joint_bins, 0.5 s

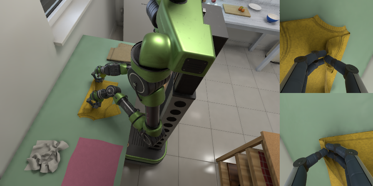R joints -25 -21 113 -47 -43 -126, 460 -144 179, 41 -7 -91, -90 14 -42, 0, tips 0 -5 141, 12 7 144, -12 7 144. L joints -40 -22 117 -51 -56 -118, 413 85 185, 37 4 -93, 92 11 37, 0, tips 0 3 141, 12 -8 145, -12 -9 145. Torso joints 633. Base. Camera 92 625 1190, 2 -58 -82, -98 -16 9

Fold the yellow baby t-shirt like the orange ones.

130 128 133 148 118 111 0 128 126 130 128 130 129 128 130 129 128 128 132 142 119 117 0 128 131 130 128 126 129 128 126 129 128 128 128 128
